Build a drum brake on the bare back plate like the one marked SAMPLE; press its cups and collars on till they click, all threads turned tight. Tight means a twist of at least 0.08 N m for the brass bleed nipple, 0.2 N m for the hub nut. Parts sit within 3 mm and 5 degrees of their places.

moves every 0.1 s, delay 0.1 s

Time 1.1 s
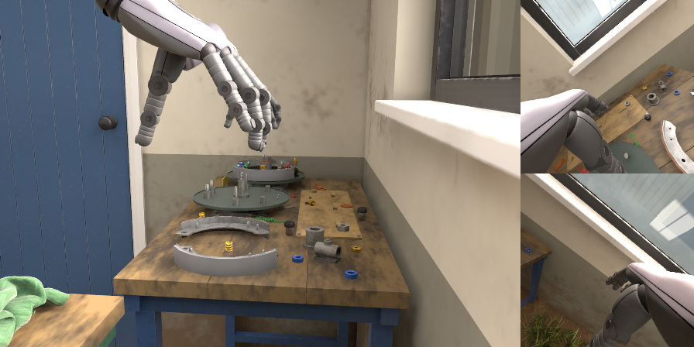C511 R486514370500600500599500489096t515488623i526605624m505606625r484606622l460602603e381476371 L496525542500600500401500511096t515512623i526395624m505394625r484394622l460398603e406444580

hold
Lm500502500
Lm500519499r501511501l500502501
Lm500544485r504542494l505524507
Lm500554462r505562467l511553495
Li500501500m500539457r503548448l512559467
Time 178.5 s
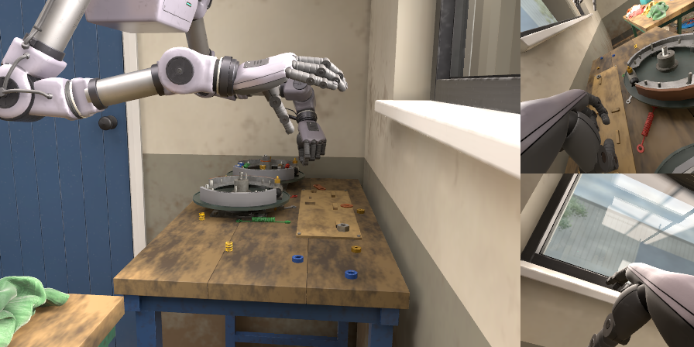C511 R523510453572567517569432474096t515488623i526605624m505606625r484606622l460602603e393506465 L533564606492600502478496597013t515473608i523434610m505456574r489460566l473463559e455504632

L485517444499503501500
L486519451499504501500
L489519461499504502500
L495512478
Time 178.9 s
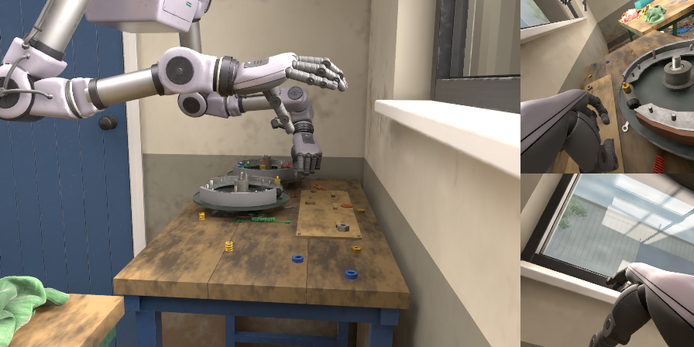C511 R523510453572567517569432474096t515488623i526605624m505606625r484606622l460602603e393506465 L528571586491600501482497598013t515473608i523434610m505456574r489460566l473463559e452514615

L498505492500501500500
hold
hold
L500515499
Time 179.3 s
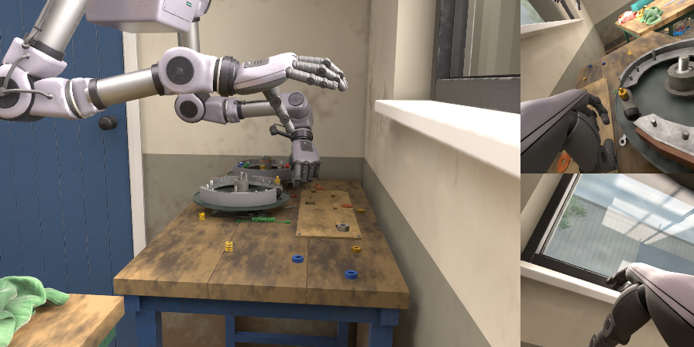C511 R523510453572567517569432474096t515488623i526605624m505606625r484606622l460602603e393506465 L526574580490599501484497599013t515473608i523434610m505456574r489460566l473463559e451516607

L499529499
L498533499
L498529501
L498521501501500500500
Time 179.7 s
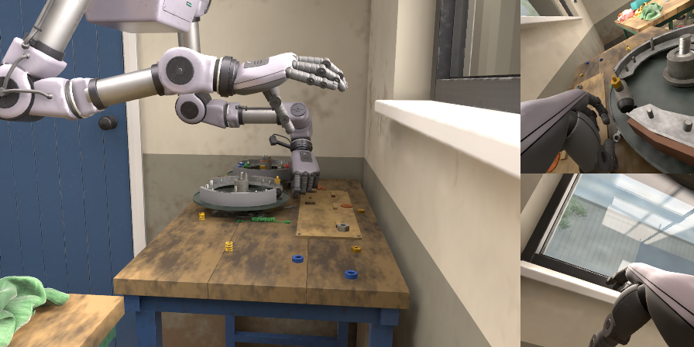C511 R523510453572567517569432474096t515488623i526605624m505606625r484606622l460602603e393506465 L526583580489599501484498599013t515473608i523434610m505456574r489460566l473463559e452517604

L499513500
L500506500
hold
hold
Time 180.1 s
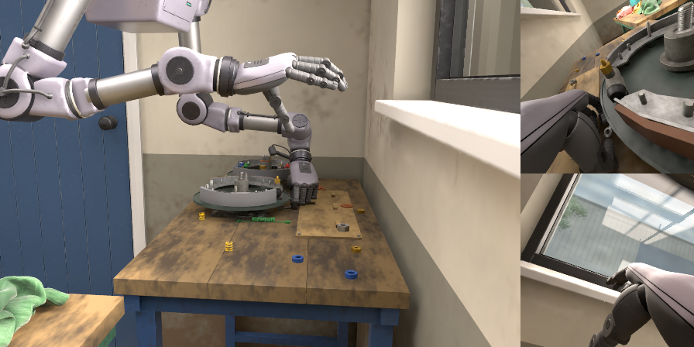C511 R523510453572567517569432474096t515488623i526605624m505606625r484606622l460602603e393506465 L526589580489599501485497599012t515473608i523435609m505456574r489460566l473463559e454518602

hold
Lt501495500i500503501
Lt500494500i499504500
Li499504500
Li500504500
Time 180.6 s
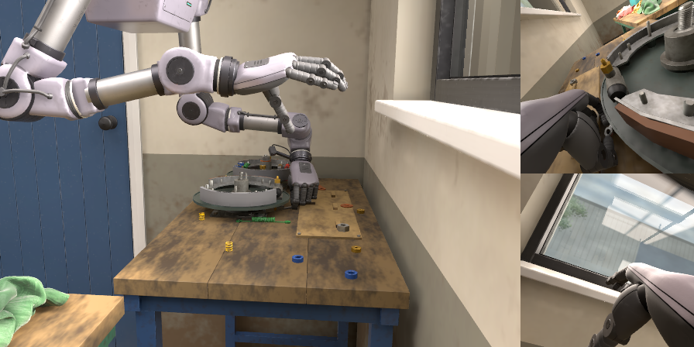C511 R523510453572567517569432474096t515488623i526605624m505606625r484606622l460602603e393506465 L526589580490599501485497599006t515468608i522438609m505456574r489460566l473463559e454518602

L500500500i500504500
Lt500501500i500499500
Lt501500499i500501499r500500499
Lt501496498i500504498m500500497r500500497l500500498
hold
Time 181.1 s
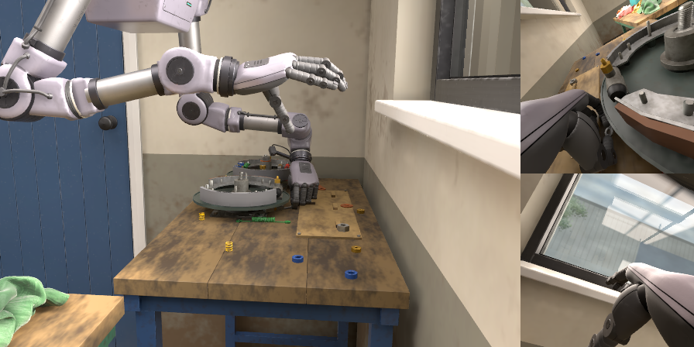C511 R523510453572567517569432474096t515488623i526605624m505606625r484606622l460602603e393506465 L526589580489599502484497599004t516468608i522440609m505456574r489460566l473463559e454518602

L499501500t500498499i500503499m500500497r500500497l500500497
Lm500500497r500500497
Lt500498500i500503500m500500497r500500497l500500498
Lt500496499i500503499m500500497r500500497l500500498
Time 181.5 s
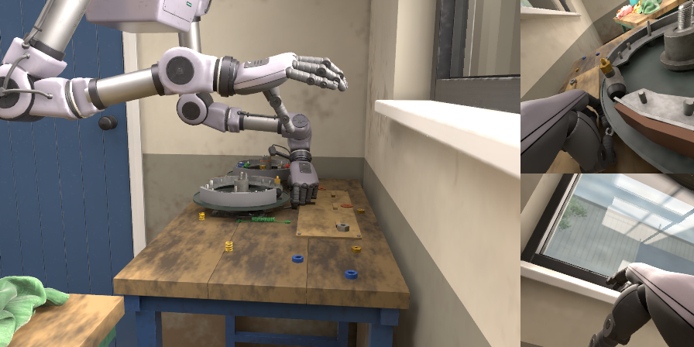C511 R523510453572567517569432474096t515488623i526605624m505606625r484606622l460602603e393506465 L526590580490599502484497599003t516467607i522442608m505456569r489460562l473463556e453518602

Lt500497499m500500497l500499498
L499502500t501496499i500504499m500500497r500499498l500499498
Lt501495498i500504498m500500497r500499498l500499498
Lt501494498i500505498r500499498l500499498
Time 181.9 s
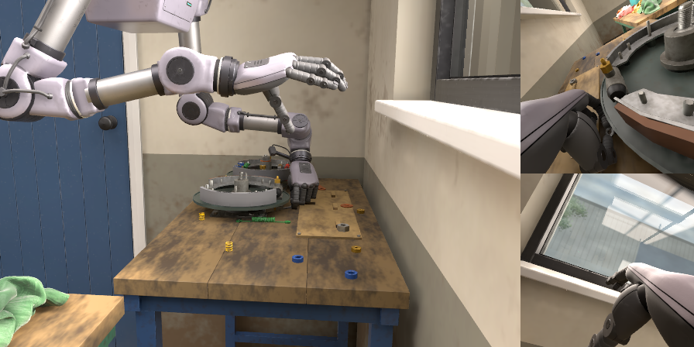C511 R523510453572567517569432474096t515488623i526605624m505606625r484606622l460602603e393506465 L526590580490599502484497599003t516467608i522442608m505456566r488459559l473462553e453518602

Lt501493498i500506498m500499498r500499498
Lt501492497i500507497l500499499
L499499500501500499500r500499499l500499499
L499496500502500498500r500499499
L500494499503501497500t501494497i500506497
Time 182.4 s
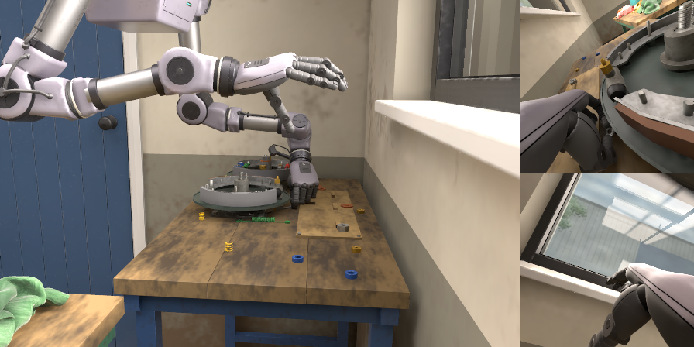C511 R523510453572567517569432474096t515488623i526605624m505606625r484606622l460602603e393506465 L526589580490599502484496599003t515467608i522442609m505455563r488458556l472460551e452518602

L503494499503502496500t501497498i500503498
L506494498503504496500t501497499i500502499r500500501
L507494498502506497500m500500501l500500501
L510494497502508497500t501496499i500503499r500501502
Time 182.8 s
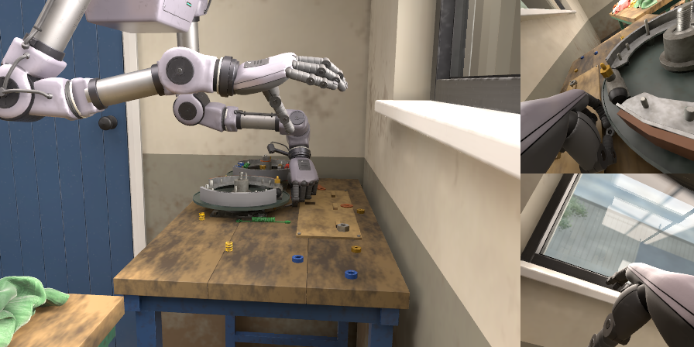C511 R523510453572567517569432474096t515488623i526605624m505606625r484606622l460602603e393506465 L527587580496600507488493599004t515467608i522442609m505455563r488457556l472460551e452518599

L513496496501510498500
L516498495501513499500
L520500493501515500500
L521500491500515500500
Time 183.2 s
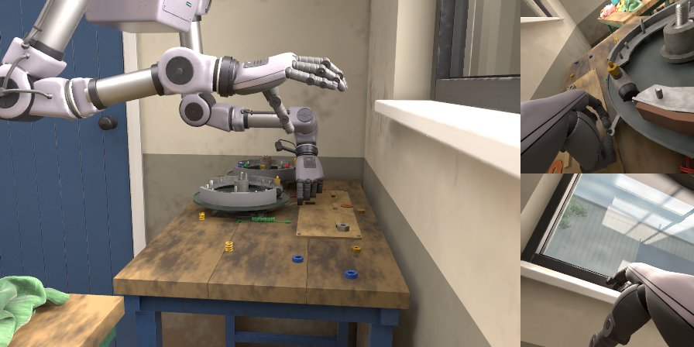C511 R523510453572567517569432474096t515488623i526605624m505606625r484606622l460602603e393506465 L533586578499600509504491600003t516467608i522442609m505455564r488458558l472460552e461519595

L521499488500514500500i500504498m500500501
L520499487500513500500t500497499i500503499
L519500485500511500500t500497499i500503499m500501500r500499499
L514500487500507500500t499500501i500500502m500501510r500502508l501502508
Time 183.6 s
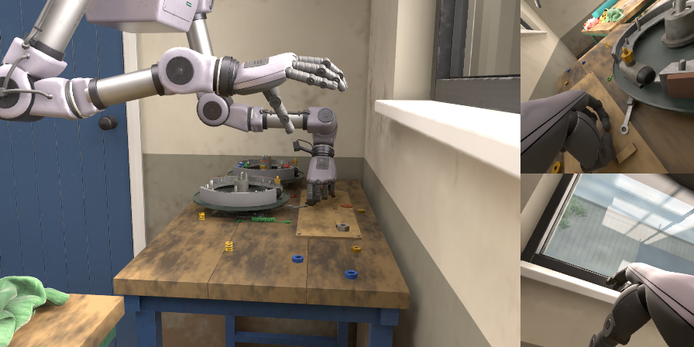C511 R523510453572567517569432474096t515488623i526605624m505606625r484606622l460602603e393506465 L541586573501600508523492597000t516463607i522446607m505455565r488458558l472460552e474518587

L507500492t500498501i500502502
L501500498500501500500t500497502i500503502m500500507
Lt500496501r500500502l500500501
Lt500496500i500502500
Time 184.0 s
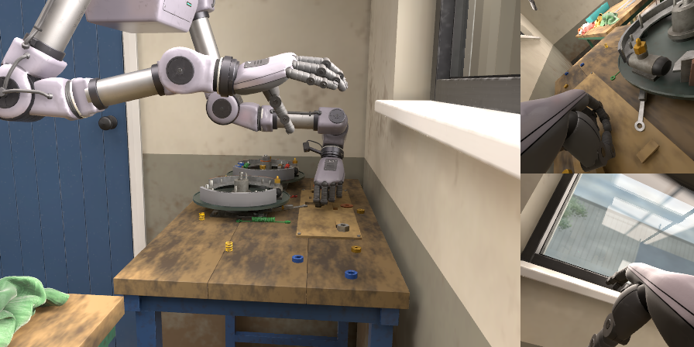C511 R523510453572567517569432474096t515488623i526605624m505606625r484606622l460602603e393506465 L544586571501600508528492596000t516460609i521448610m505456574r489460565l473462560e476517585

Lt500498498i500503498
L499496500500495501500t500500498i500501498
L498492501499488502500t500505499i500495499
L495491503499481503500t500509501i501490500
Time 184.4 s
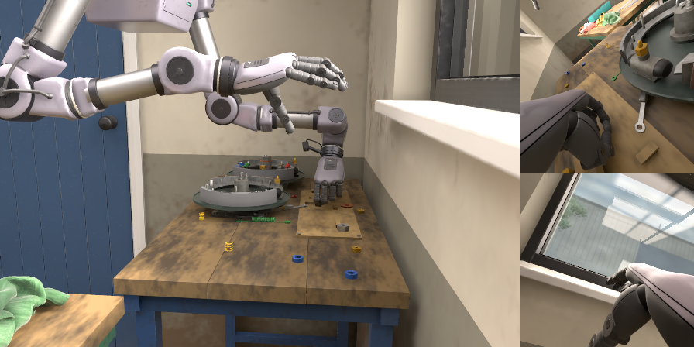C511 R523510453572567517569432474096t515488623i526605624m505606625r484606622l460602603e393506465 L544584570500600508521492598000t515461608i521448609m505456574r489460566l473462559e475517586

L492494505498475503500t500509501i501490501
L489497506498472504500
L487498507498472504500
L486499508498472504500
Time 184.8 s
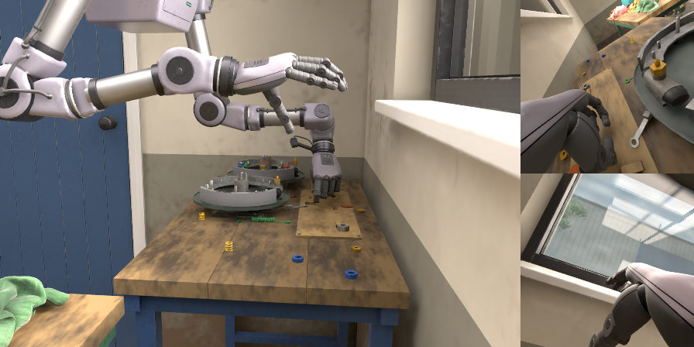C511 R523510453572567517569432474096t515488623i526605624m505606625r484606622l460602603e393506465 L539582573492600504484494598007t515469609i522438610m505456574r489460566l473462559e464519593

L485499508498472504500
L485500508498472504500
L487501507498472504500
L489502506498472504500
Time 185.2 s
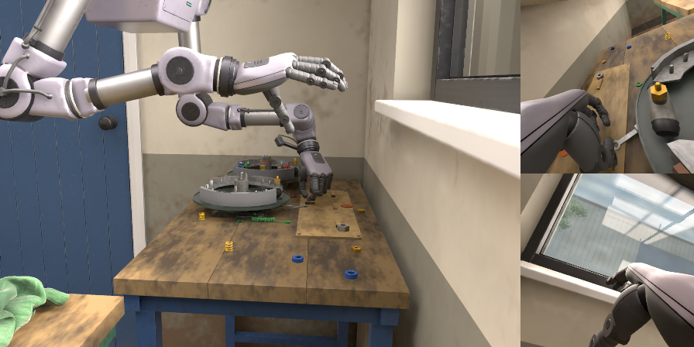C511 R523510453572567517569432474096t515488623i526605624m505606625r484606622l460602603e393506465 L533582576486599497447495584008t515470609i522438610m505456574r489460566l473462559e451519599

L492503504498472504500
L495503502499480503500
L498501501
L500500501500498500500
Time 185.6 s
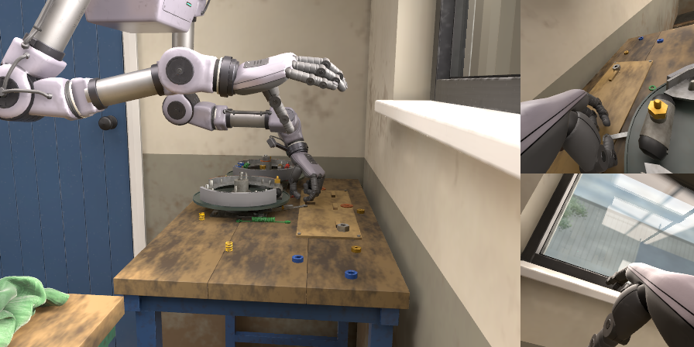C511 R523510453572567517569432474096t515488623i526605624m505606625r484606622l460602603e393506465 L531583577483598491425493566008t515470609i522438610m505456574r489460566l473462559e444518599

hold
hold
L499505499
L499512499
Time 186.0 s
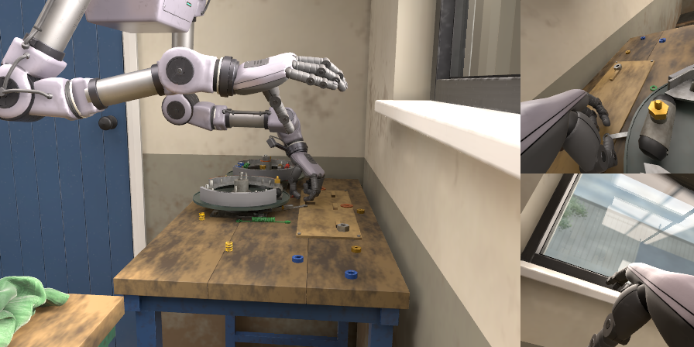C511 R523510453572567517569432474096t515488623i526605624m505606625r484606622l460602603e393506465 L531583577483598491425494566008t515470609i522438610m505456574r489460566l473462559e444518599

L499514499
L499511499
L499507499
hold
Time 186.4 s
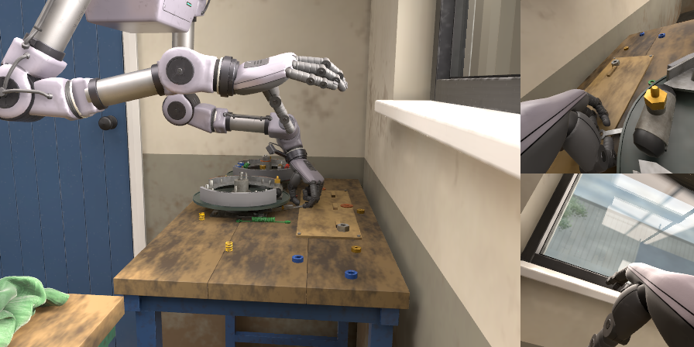C511 R523510453572567517569432474096t515488623i526605624m505606625r484606622l460602603e393506465 L530588576483598490425494566008t515470609i522438609m505456574r489460566l473462559e444518597

Li500499500
hold
Lt500498500i500500501
Lt500495500i500504501
hold
Lt500496500i500505500
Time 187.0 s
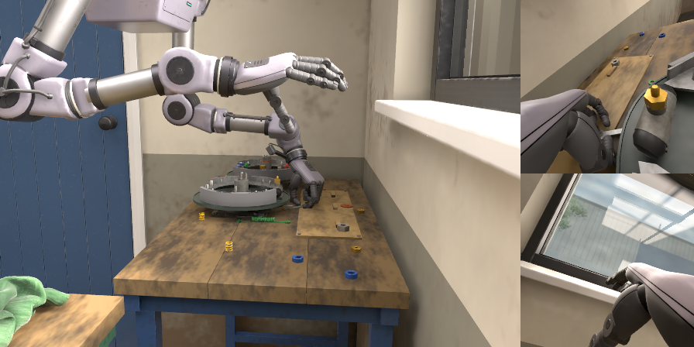C511 R523510453572567517569432474096t515488623i526605624m505606625r484606622l460602603e393506465 L531588576484598490425494566002t515466608i522441609m505456574r489460566l473462559e444518597

L499501501t500497500i499505500
Lt500502500i500505500
Li500504500
Lt500500499i500501500
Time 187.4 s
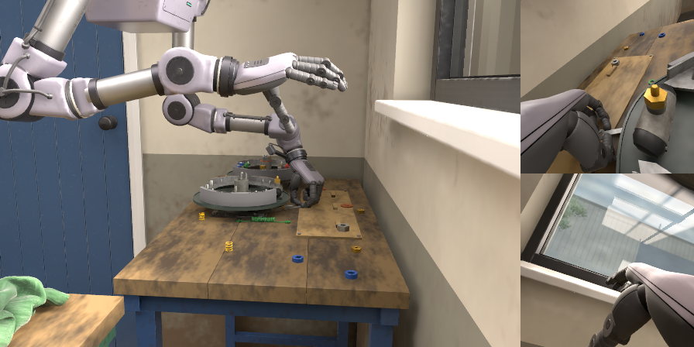C511 R523510453572567517569432474096t515488623i526605624m505606625r484606622l460602603e393506465 L531588576483598490425494566000t515466608i521447609m505456574r489460566l473462559e444518597

Lt501495498i500502498m500500498r500500499l500500499
Lm500500497r500500498l500500498
Li500503498m500500497r500500497l500500497
Lt501495499i500504498m500500497r500500497
Li500505498m500500497r500500497l500500498
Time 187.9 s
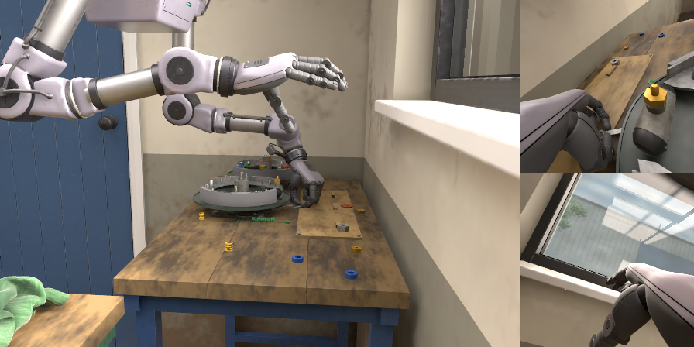C511 R523510453572567517569432474096t515488623i526605624m505606625r484606622l460602603e393506465 L530588576483598491425494566000t516465608i521446609m505456571r489460563l473462557e444518597

L500500500m500500497r500500497l500500498
L501499500501501499500t501494498i500506497m500500497r500500497l500500498
L502498500501502498500t501493497i500507496m500500497r500499497l500499498
L505498500501504498500t501495498i500505497m500500497l500499498
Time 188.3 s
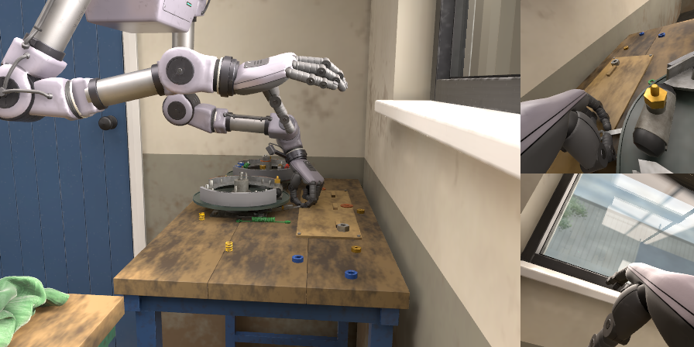C511 R523510453572567517569432474096t515488623i526605624m505606625r484606622l460602603e393506465 L531588577484598492426494567000t516464608i521446610m505456567r489460559l473462554e444518597

L509497500501507499500t501496498i500504497m500500497r500499498l500499498
L513498499501510499500m500499498r500499499
L515499497500511499500r500499499l500499499
L516499493500512500500r500499499
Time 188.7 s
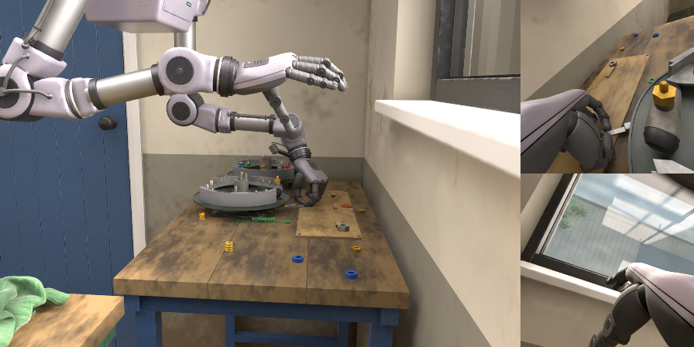C511 R523510453572567517569432474096t515488623i526605624m505606625r484606622l460602603e393506465 L534587576485599494434494575000t516464608i521446609m505456564r488458557l473461552e451519597

L516499489500512500500t500495498i499505498
L516500486500511500500
L514500485500510501500
L513500485500509501500i500504497
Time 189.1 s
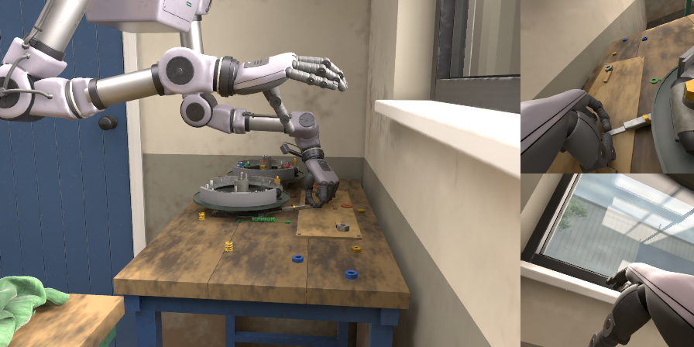C511 R523510453572567517569432474096t515488623i526605624m505606625r484606622l460602603e393506465 L540587573484599496445494583000t515464608i521447610m505455564r488458556l472460552e459519594

L512500484500507500500
L512500484500506500500
L512500483500505500500
L512501483500504501500
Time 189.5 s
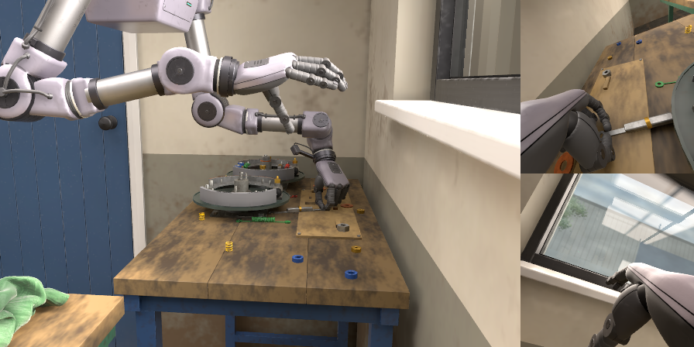C511 R523510453572567517569432474096t515488623i526605624m505606625r484606622l460602603e393506465 L545587566483599498455494589000t515464608i521447610m505455564r488458556l472460552e467519587

L511501483500503501500t502495498
L511501484500502501500
L510501484t502494497i500506497
L508501486500501500500t502495498i500504498m500500499l500500499
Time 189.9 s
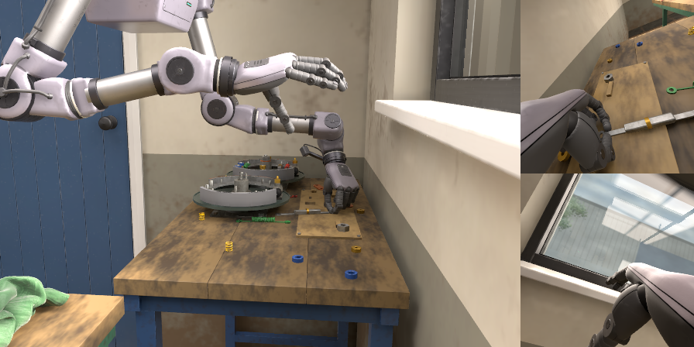C511 R523510453572567517569432474096t515488623i526605624m505606625r484606622l460602603e393506465 L550587559482598499460493591000t515464608i521447609m505455564r488458556l472460552e476517580

L506501489t502494497i500505497r500499500
L504501493t502493497i500506496
Lt502492496i499507495
L500501499t502490496i499508495
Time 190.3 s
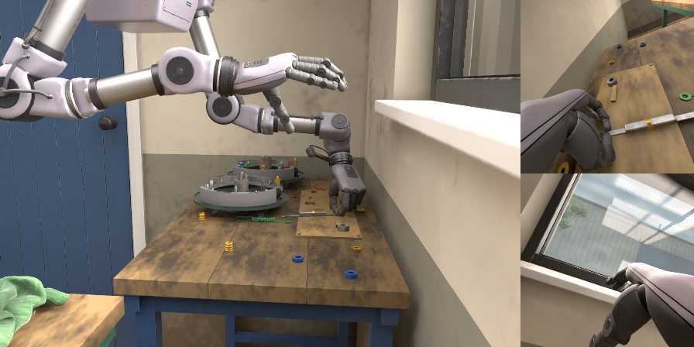C511 R523510453572567517569432474096t515488623i526605624m505606625r484606622l460602603e393506465 L553588555482598499460494592000t515464608i521447609m505455563r488457556l472460551e478517578

Lt502489495i499509494
Lt502490496i499508495
Lt501496498i500504498
Lt500501500i500500499
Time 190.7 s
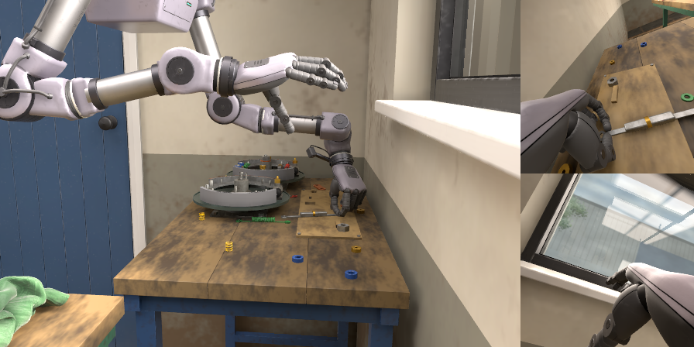C511 R523510453572567517569432474096t515488623i526605624m505606625r484606622l460602603e393506465 L553588554482598499460494592000t515464608i521447609m505455563r488457556l472460551e478517577

Li500499500
Lt500501500
Lt500502500i500498500
Lt500503500i500497500
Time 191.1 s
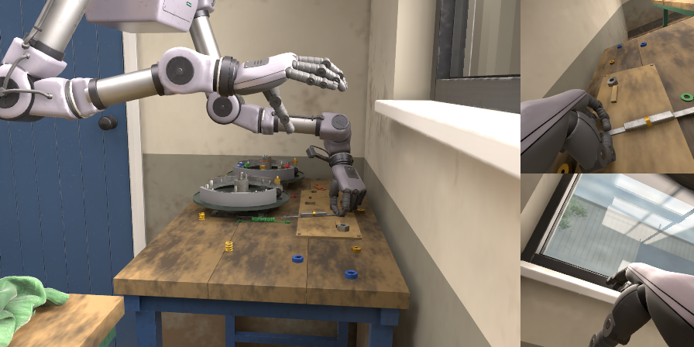C511 R523510453572567517569432474096t515488623i526605624m505606625r484606622l460602603e393506465 L553588554482598499460494592000t515465608i522445609m505455563r488457556l472460551e478517577

Lt500506500i501493500m500501503r500501502l500501502
Li501492500m500501506r500502506l500501504
Lt500503500m500500506r500503507l501502505
Lm500500506r500502506l500501505
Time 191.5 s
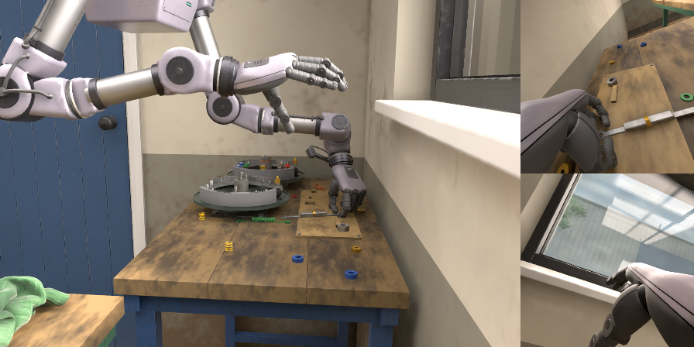C511 R523510453572567517569432474096t515488623i526605624m505606625r484606622l460602603e393506465 L553588555482598499460494592009t515471608i522438609m505457567r488459560l473461554e478517578

Lm500500505r500501504l500501504
Lm500500504l500500503
hold
hold
Lm500500501
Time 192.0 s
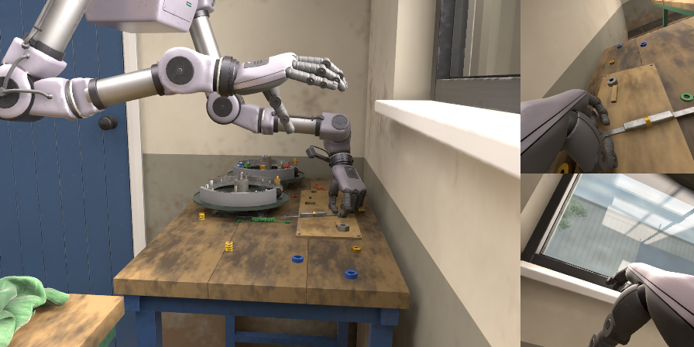C511 R523510453572567517569432474096t515488623i526605624m505606625r484606622l460602603e393506465 L553588555482598499460494592010t515471608i522436609m505456574r489460566l473462559e478517578

hold
L500494500
L500485500
L500479500
L500479500
L500485500
